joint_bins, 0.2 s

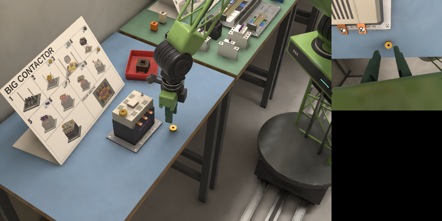R joints -12 39 105 0 36 51, 825 168 67, 1 0 -100, -63 -78 0, 35. Torso joints 629. Base. Camera 1154 1017 1024, -24 -66 -71, -94 34 1

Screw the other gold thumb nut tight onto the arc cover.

128 133 132 129 119 89 85 128 128 128 128
